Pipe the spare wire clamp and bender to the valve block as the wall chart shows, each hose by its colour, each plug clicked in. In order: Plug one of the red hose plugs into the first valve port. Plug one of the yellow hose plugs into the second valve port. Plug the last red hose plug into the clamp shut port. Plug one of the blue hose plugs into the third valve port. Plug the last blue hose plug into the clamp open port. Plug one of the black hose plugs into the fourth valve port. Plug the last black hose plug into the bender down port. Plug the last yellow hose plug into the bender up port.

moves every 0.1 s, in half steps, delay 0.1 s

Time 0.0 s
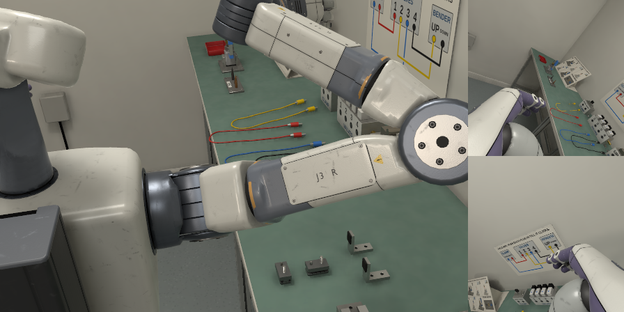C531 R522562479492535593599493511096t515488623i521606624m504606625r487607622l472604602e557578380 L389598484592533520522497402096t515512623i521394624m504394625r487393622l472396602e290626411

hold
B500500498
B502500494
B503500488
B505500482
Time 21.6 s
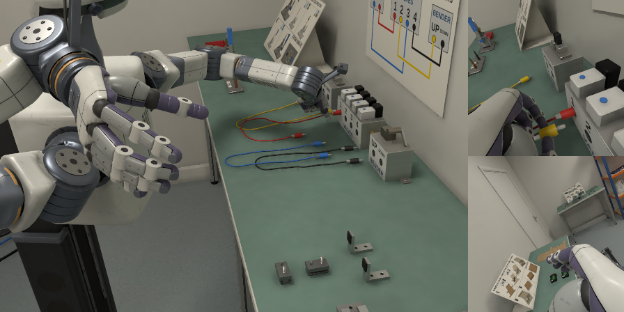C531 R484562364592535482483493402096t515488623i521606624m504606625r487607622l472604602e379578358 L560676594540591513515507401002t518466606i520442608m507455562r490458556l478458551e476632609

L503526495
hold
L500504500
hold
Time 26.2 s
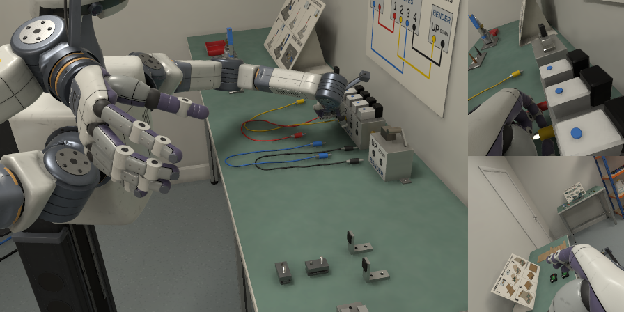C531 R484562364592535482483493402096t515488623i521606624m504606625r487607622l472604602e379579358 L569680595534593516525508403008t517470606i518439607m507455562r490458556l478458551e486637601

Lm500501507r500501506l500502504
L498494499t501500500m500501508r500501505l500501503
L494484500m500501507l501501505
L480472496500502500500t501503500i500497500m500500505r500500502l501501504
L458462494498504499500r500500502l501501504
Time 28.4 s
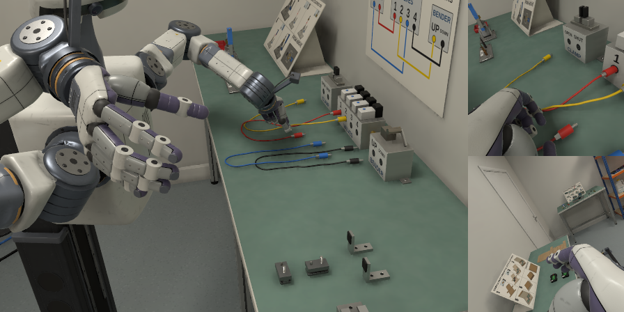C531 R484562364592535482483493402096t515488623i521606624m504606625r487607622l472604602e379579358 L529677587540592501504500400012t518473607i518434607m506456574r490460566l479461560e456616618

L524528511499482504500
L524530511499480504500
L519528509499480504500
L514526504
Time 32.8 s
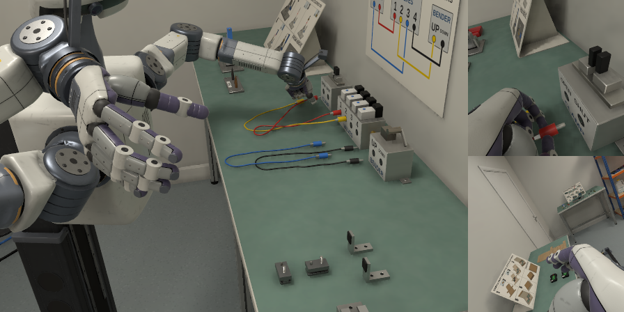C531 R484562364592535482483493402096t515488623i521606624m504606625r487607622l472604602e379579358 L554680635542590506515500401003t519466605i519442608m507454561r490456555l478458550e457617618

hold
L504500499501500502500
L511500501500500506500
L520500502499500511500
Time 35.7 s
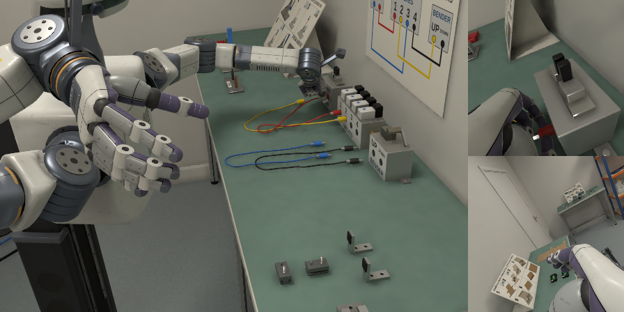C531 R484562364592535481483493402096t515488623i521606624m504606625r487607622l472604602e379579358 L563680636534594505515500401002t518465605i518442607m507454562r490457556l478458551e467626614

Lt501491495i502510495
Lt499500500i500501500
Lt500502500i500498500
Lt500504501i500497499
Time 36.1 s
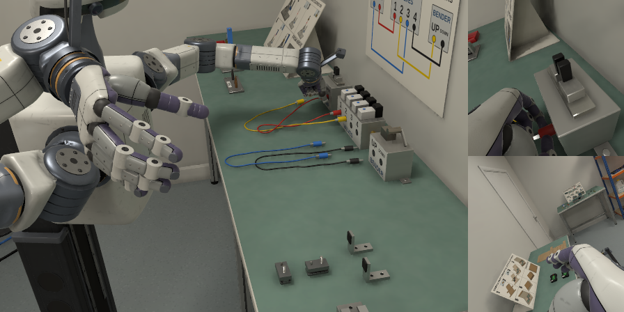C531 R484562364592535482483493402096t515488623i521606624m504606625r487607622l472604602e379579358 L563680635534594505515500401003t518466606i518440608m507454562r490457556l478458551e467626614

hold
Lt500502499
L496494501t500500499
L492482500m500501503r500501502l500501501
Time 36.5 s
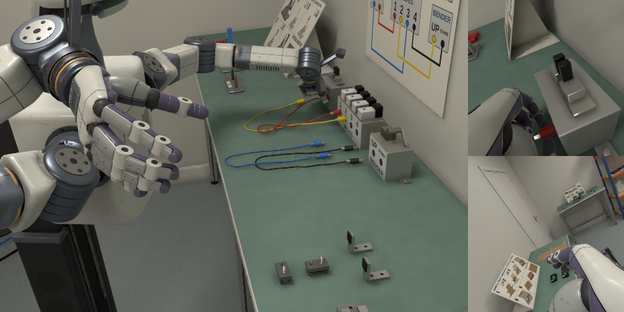C531 R484562364592535482483493402096t515488623i521606624m504606625r487607622l472604602e379579358 L563679635534594505515500401008t518469605i518438607m507454562r490457556l478458551e467626614

L485470484t500503501i499496501m500502507r500500504l501503503
L475464458m500502507r500501504l500501504
L468470430499502498500m500501507r500503504l500501503
L468482407m500500505r500502504l500499504
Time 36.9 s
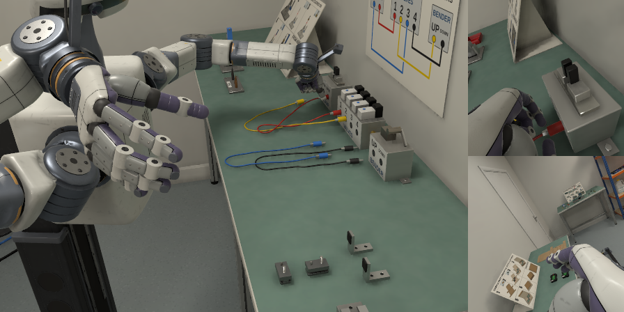C531 R484562364592535482483493402096t515488623i521606624m504606625r487607622l472604602e379578358 L559673630534594505515500401011t518472606i517435608m507457569r490458560l478460554e463622616

L470496394501502498500m500500504r500502504l501501504e495490504
L472502387501504498500r500500502l501501504e506500498
L473502389499504496500r500500502
L470502388
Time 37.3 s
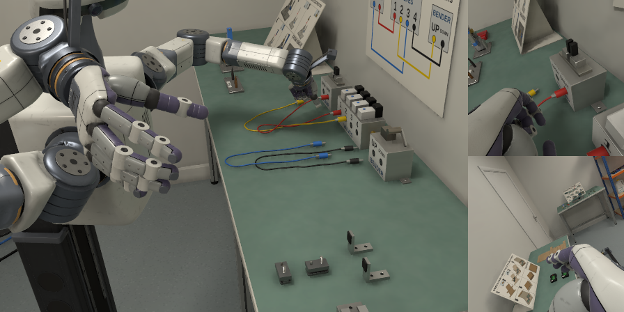C531 R484562364592535481483493402096t515488623i521606624m504606625r487607622l472604602e379578358 L552672609536593505512501401011t518472606i517434608m507457574r490460564l479461559e464621616

L470502388499502498500r500500502
L472504387499504498500
L473510391499504496500
L474518401
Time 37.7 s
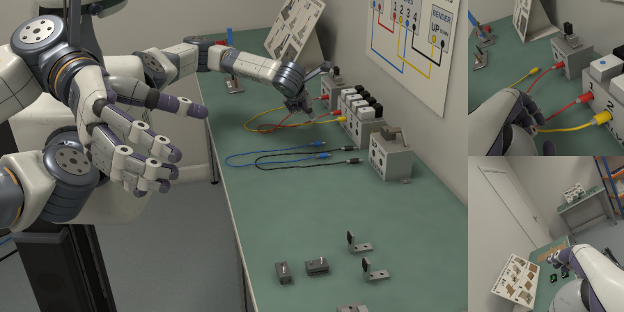C531 R484562364592535482483493402096t515488623i521606624m504606625r487607622l472604602e379578358 L547672589538592504511500401011t518472606i517434608m507457574r490460566l479461559e468626614

L478522421499502498500
L486520446
L493512471
L498506488500500500500
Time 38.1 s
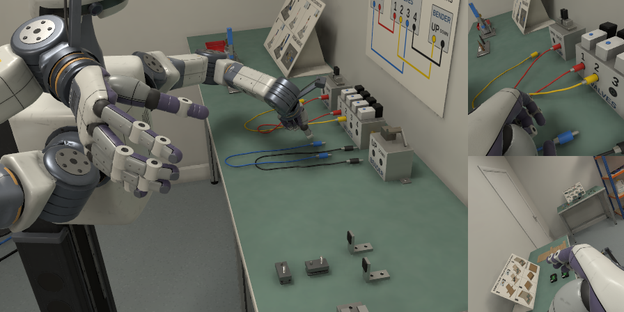C531 R484562364592535482483493402096t515488623i521606624m504606625r487607622l472604602e379578358 L542676572540591504509500400011t518472606i517434608m507457574r490460566l479461559e474634609

L499502498
hold
hold
L506508505
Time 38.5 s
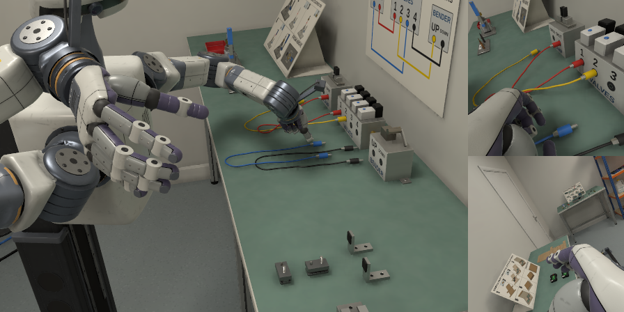C531 R484562364592535482483493402096t515488623i521606624m504606625r487607622l472604602e379579358 L542677571540591504509500400011t518472606i517434608m507457574r490460566l479461559e475636608

L514516510501500502500
L524530516500500506500e506500498
L529538520498502509500
L524538516
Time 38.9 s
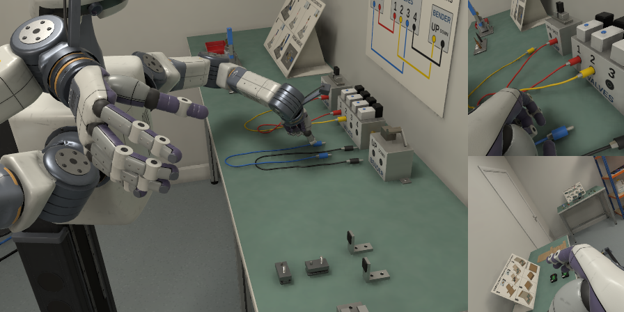C531 R484562364592535482483493402096t515488623i521606624m504606625r487607622l472604602e379579358 L545681573538593504509500400011t518472606i517434608m507457574r490460566l479461559e476636608

L514532510
L506526505500500500500
L501520502
L500512500
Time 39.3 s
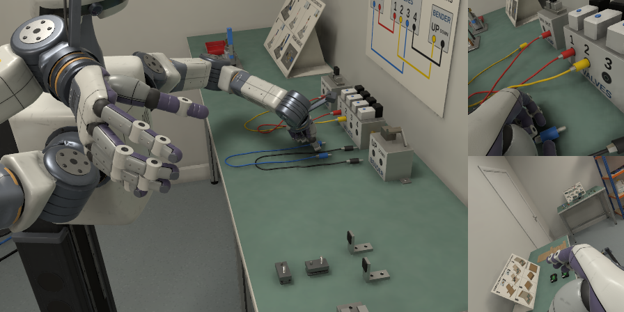C531 R484562364592535482483493402096t515488623i521606624m504606625r487607622l472604602e379579358 L548688575536593503509500400012t518472606i517434608m507457574r490460566l479461559e476637607

L500506500
Lt499501500
Lt500495500i501505500
hold
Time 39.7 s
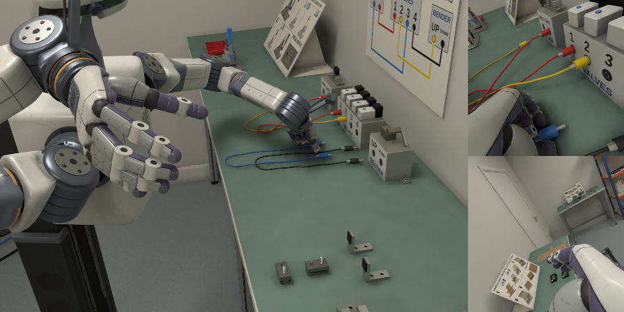C531 R484562364592535482483493402096t515488623i521606624m504606625r487607622l472604602e379579358 L548688575536593503509500400011t518472606i518435608m507457574r490460566l479461559e476638607

Lt500496500
Li500505500
Lt499497500i500505500
Lt499501500i500505500
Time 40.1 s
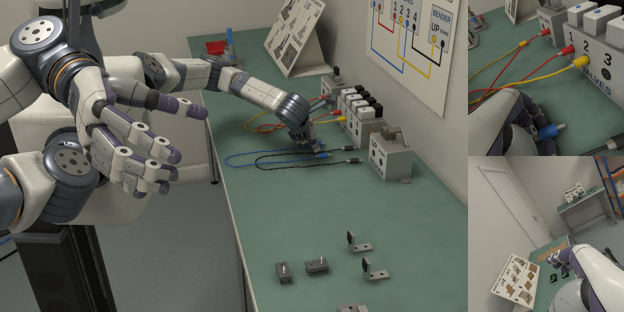C531 R484562364592535482483493402096t515488623i521606624m504606625r487607622l472604602e379579358 L548688574536593503508500400006t518470606i518440608m507457574r490460566l479461559e476638607

Li500502500
L499502502t500492496i501507496m500500499r500499499l500500499
L498492501t501482492i503514491m500500497r500500497l500500497
L501476502502498499500t502477488i504519487
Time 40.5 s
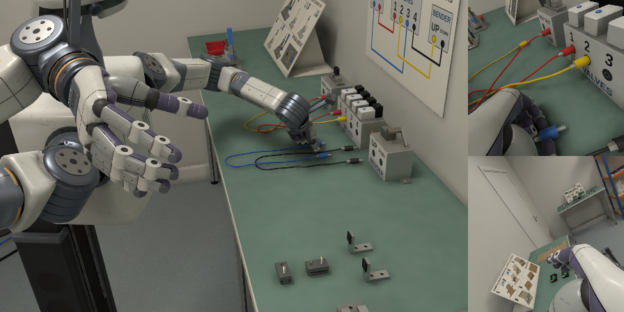C531 R484562364592535482483493402096t515488623i521606624m504606625r487607622l472604602e379579358 L548688575536593503509500400002t517467605i519443607m507457573r490460565l479461558e476638607

L512454507504496499500t502483491i503515490m500500497r500500497l501500497
L527444513505496496500t502488495i502511494m500500497r500500497l501499497
L549462523509494495500t501492497i501508496m500500497r500500497
L564490531511494495500t501492496i501509495m500500497r500500497l500500498
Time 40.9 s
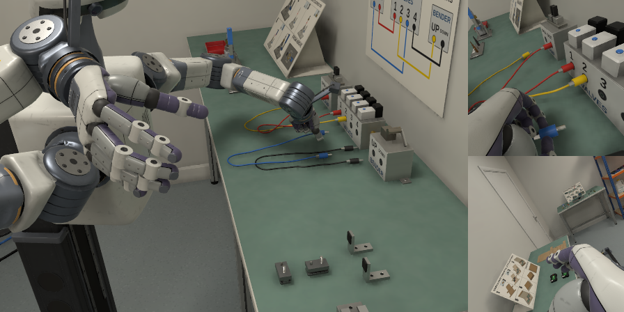C531 R484562364592535482483493402096t515488623i521606624m504606625r487607622l472604602e379579358 L553679578538592508512503401002t517466606i519443608m507457569r491460561l479460555e479637606

L556504527507494496500t501490495i502510494m500500497r500500497l500500498
L537506518505496496500t502488493i503513492m500500497l500500498
L517502507t502486492i503514491m500500497r499499498l500499498
Lt501490495i502511494m500500497r499499498
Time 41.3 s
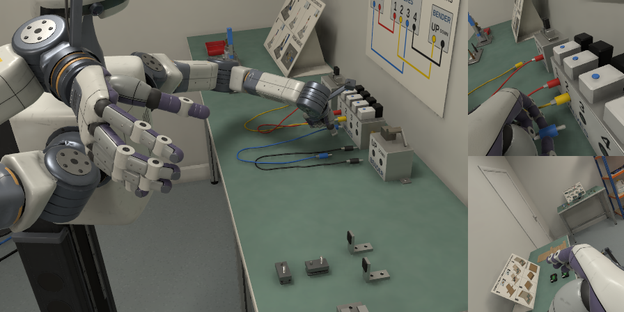C531 R484562364592535482483493402096t515488623i521606624m504606625r487607622l472604602e379579358 L561680582539591512515507401001t518466606i518443608m507457565r491460558l479460552e482638603

Lt501492496i502509495m500499498l500499499
Lr500499499l500499499
Lm500499499
L504500501
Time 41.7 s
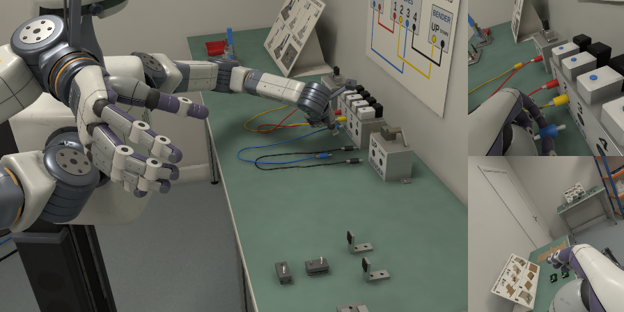C531 R484562364592535482483493402096t515488623i521606624m504606625r487607622l472604602e379579358 L562680582540591513515507401002t518466606i519442608m507456563r490459557l478459551e483638602

L511500501499496504500r500498499
L521500502498494509500
L528500502498494509500e529498479
L528498504500494506500
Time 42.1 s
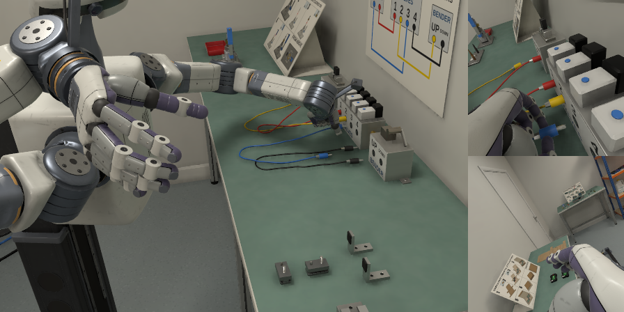C531 R484562364592535482483493402096t515488623i521606624m504606625r487607622l472604602e379578358 L565680582535593513518507402002t518466606i519442608m507455562r490457556l478459551e486639599

L524498503
L519500501501500502500
L515500502
L513500500t501490494i502512493
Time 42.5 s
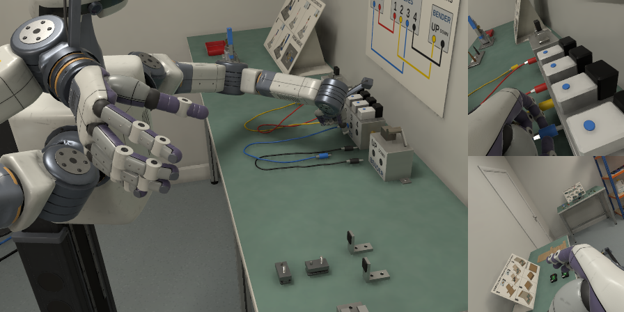C531 R484562364592535482483493402096t515488623i521606624m504606625r487607622l472604602e379578358 L569679583533593514519508402002t518466606i519442608m507455562r490457556l478459551e490639597

L513502500t501488493i502514491
L513500500t501486492i502516490
L514500498t502484491i502518489
L516500497t503482490i502519488
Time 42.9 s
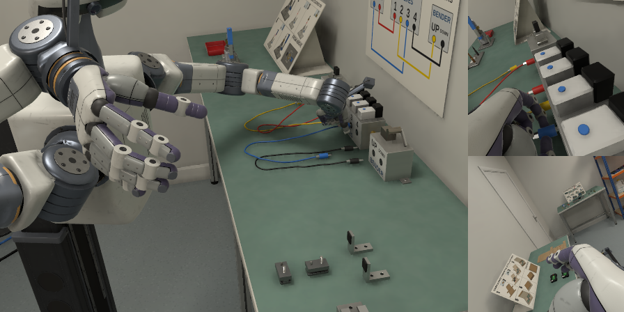C531 R484561364592535482483493402096t515488623i521606624m504606625r487607622l472604602e379578358 L570680583533593514519508402001t516465605i520442607m507455562r490457556l478459551e490639597

L516500497t504482489i503520486
L516500499i504520487
L516500499
L518500499
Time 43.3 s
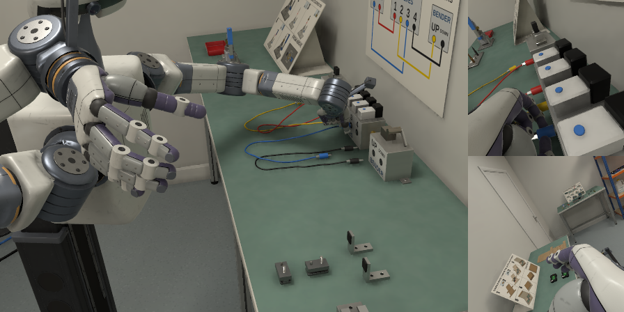C531 R483561364592534482483493402096t515488623i521606624m504606625r487607622l472604602e379578358 L571680583533593514519508402001t515465605i519442607m507455562r490457556l478459551e491639596

L521500500
L523502499
L518500499
L518500499
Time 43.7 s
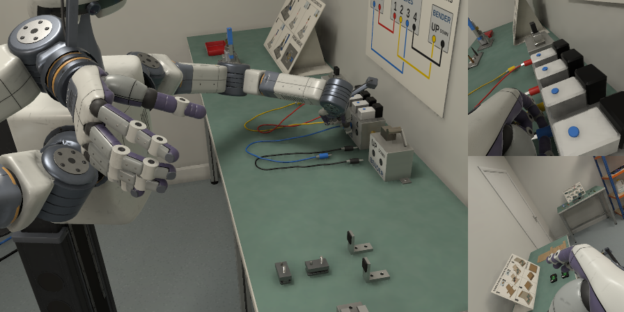C531 R483561364592534482483493402096t515488623i521606624m504606625r487607622l472604602e379578358 L572680583533593514519508402001t515465605i519442607m507455562r490457556l478459551e491639595

hold
L512500498
L499500498
L495500497
L496500499
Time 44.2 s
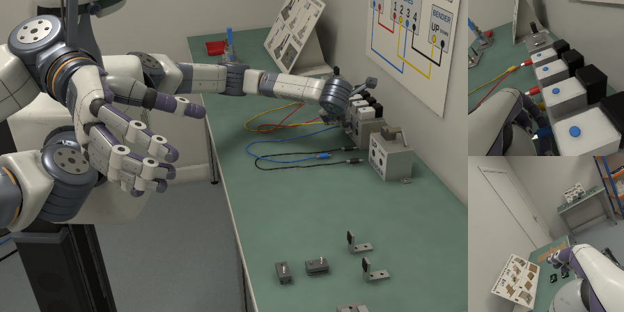C531 R484561364592535482483493402096t515488623i521606624m504606625r487607622l472604602e379578358 L571680583534593514519508402001t516465605i519442607m507455562r490457556l478459551e490639596

L498500499
Lt503483490i504518488
Lt502486492i503515491l500499500
Lt501489495i502513493
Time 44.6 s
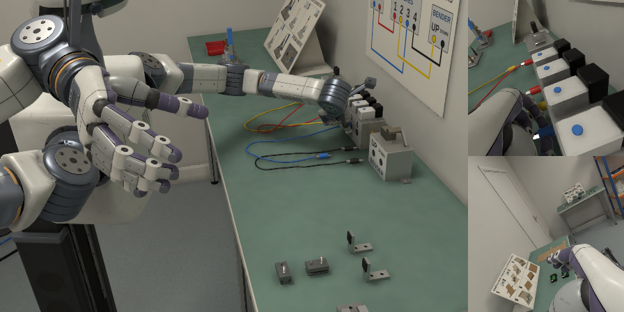C531 R484562364592535482483493402096t515488623i521606624m504606625r487607622l472604602e379578358 L571680583533593514519508402001t517465605i518442607m507455562r490457556l478459551e490639596

Lt500496498i501505498l500501500
Lt500501500i499500500l500501500
Lt500503500i498498500
Lt500504501i499497499
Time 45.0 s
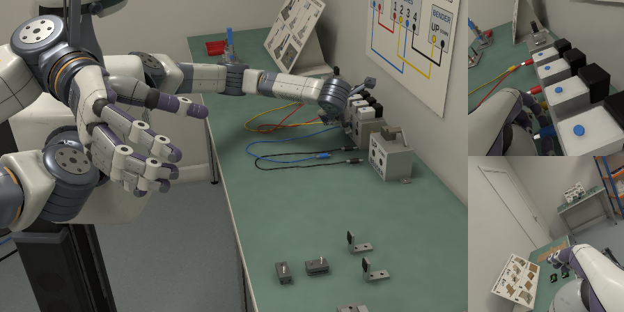C531 R484562364592535482483493402096t515488623i521606624m504606625r487607622l472604602e379578358 L571680583533593514519508402003t517467606i519441608m507455562r490457556l478459551e490639596

hold
Lt500501499
Li499498500m500501502r500501502l501500501
L500498500t500500499m500501506r500502504l501502503
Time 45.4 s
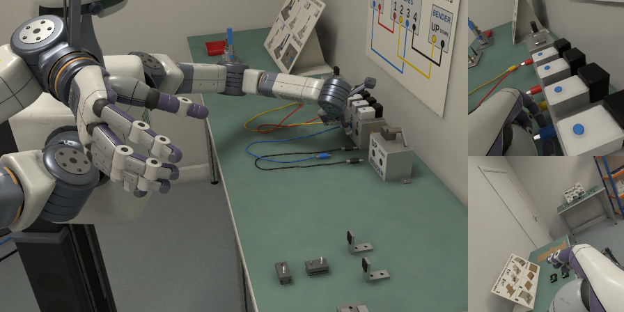C531 R484562364592535482483493402096t515488623i521606624m504606625r487607622l472604602e379578358 L571680583533593514519508402008t517470606i518438607m507456563r490457556l478459551e490639596

L496490499r500501503l501502505
L489478497t500503501i499496501m500500506r500501506
L474466483m499500506r500501505
L460460466498502499500i500498500r500501505l500500502e491478517
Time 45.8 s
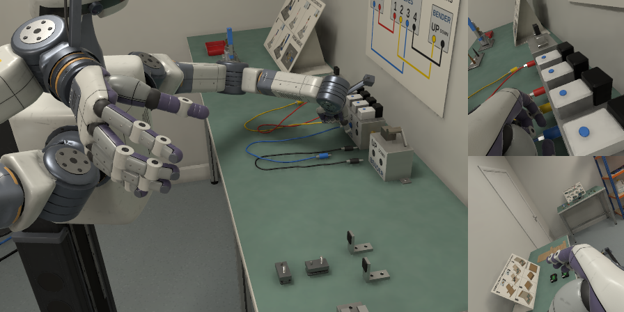C531 R484562364592535482483493402096t515488623i521606624m504606625r487607622l472604602e379578358 L569677583533593514519508402010t517471606i517435608m507456569r490459562l479461556e490639597

L445472443494506495500m500500503r500500502e492456523
L436488427494508495500m500500502r500500502l500500502e498444521
L432502420494510495500e504446513
L432508420493510496500l501500502e506460506
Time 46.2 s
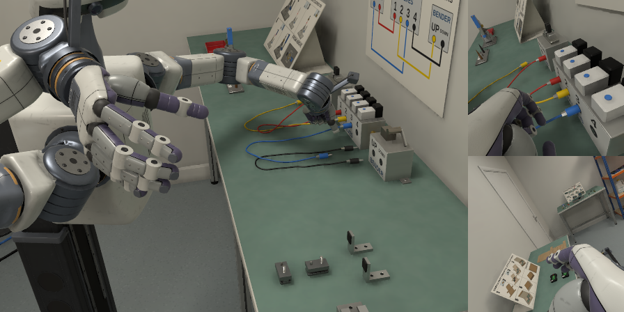C531 R484562364592535482483493402096t515488623i521606624m504606625r487607622l472604602e379578358 L556672568538592509513504401012t517472606i518434608m506457574r490460565l478461558e489629601

L436516427493508496500e513468496
L445522435e523476487
L463522453498502501500l500500501e523486485
L476516470498502501500e514494490
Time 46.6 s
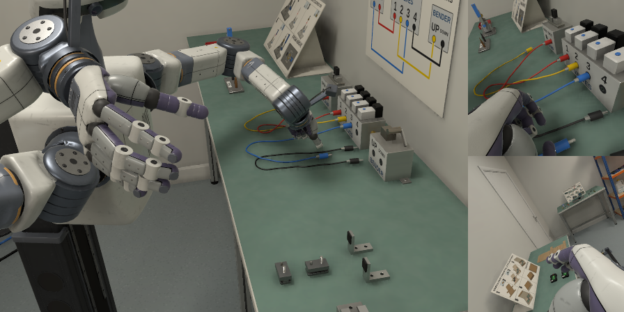C531 R484562364592535482483493402096t515488623i521606624m504606625r487607622l472604602e379579358 L545676555540592505510501400012t517472606i518434608m506457574r490460566l479461559e492624599

L490508486e505496496
hold
hold
hold
L500500500
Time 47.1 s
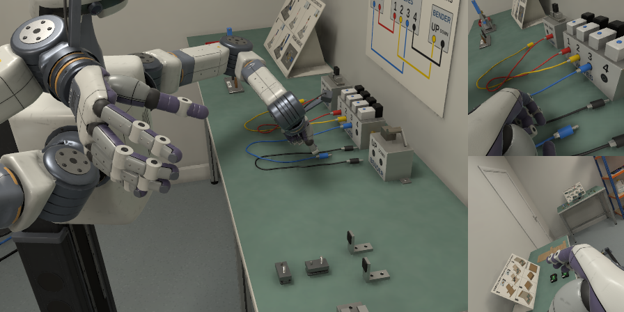C531 R484562364592535482483493402096t515488623i521606624m504606625r487607622l472604602e379578358 L544677553540592504509500400012t517472606i518434608m506457574r490460566l479461560e493623599

L502504501
L510512505501500502500
L518524511499498504500
L528536517500496506500
L528540517500496506500
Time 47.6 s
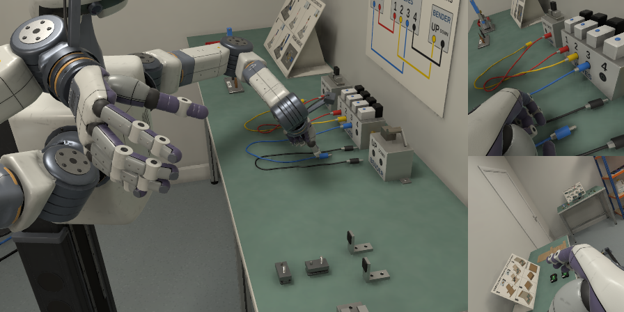C531 R484562364592535482483493402096t515488623i521606624m504606625r487607622l472604602e379578358 L546680555538592504510500401012t517472606i518434608m506457574r490460566l479461560e494625598

L518536511
L510528505
L502524501
L500516500
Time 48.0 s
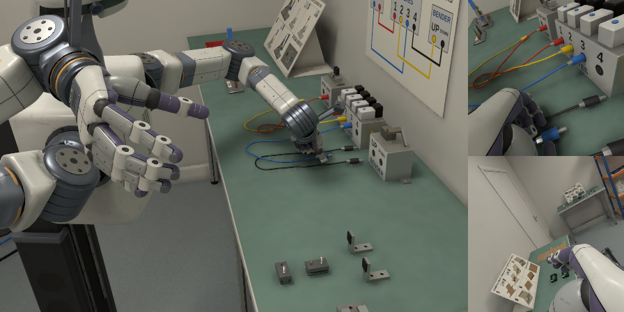C531 R484562364592535482483493402096t515488623i521606624m504606625r487607622l472604602e379578358 L550687557536593504511500401012t517472606i518434608m506457574r490460566l479461560e494627597

L500508500
hold
Lt500495500i500505500
hold
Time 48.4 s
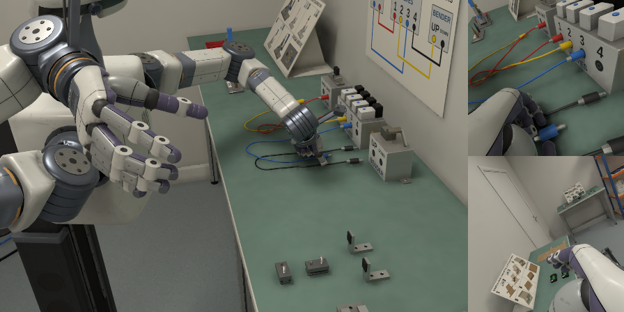C531 R484562364592535482483493402096t515488623i521606624m504606625r487607622l472604602e379578358 L550688557536593504511500401012t517472606i518434608m506457574r490460566l479461560e494627597

hold
Li501506500
hold
Lt500497500i501506500
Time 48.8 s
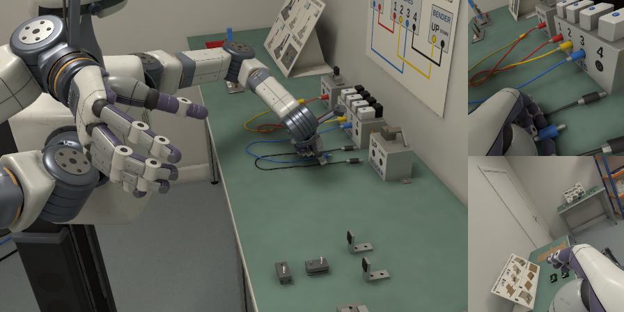C531 R484562364592535482483493402096t515488623i521606624m504606625r487607622l472604602e379579358 L550688557536593504511500401007t518469607i518437609m506457574r490460566l479461560e494627597

Lt500502500i501506499
Lt500503500i501506499
Li501506499
L501496498498500501500t500497499i500504498
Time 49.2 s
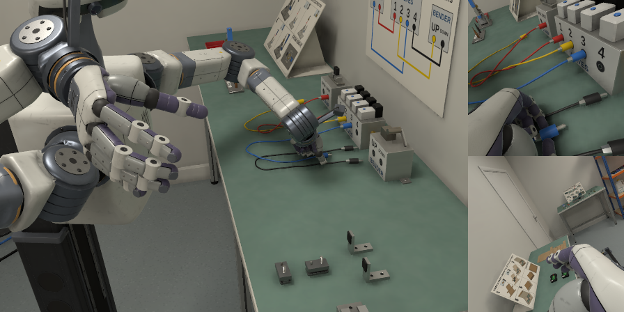C531 R484562364592535482483493402096t515488623i521606624m504606625r487607622l472604602e379579358 L549688557536593505512501401006t518470606i519441609m506457574r490460566l479461560e494627597

L501484496t501487495i502511493m500500497r500500498l500500498
L500460500498500501500t502479489i503518487r500500497l501500497
L497430505496500499500t502483491i503515490m500500497e490468516
L495424526493498498500t501489495i501511494m500500497r500500497l501499497e475458528
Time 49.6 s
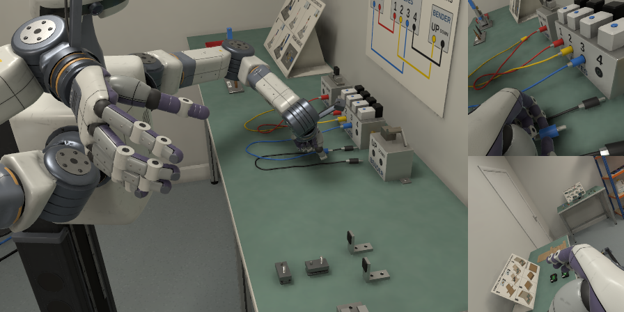C531 R484562364592535482483493402096t515488623i521606624m504606625r487607622l472604602e379579358 L549681557536593503511499401001t517466605i519443607m506457571r490460563l479461557e493624599

L496442564493498498500t501491496i501509495m500500497r500500497
L500468596493498498500m500500497l500500498
L503488612m500500497r500500497l500500498
L502498616495498497500
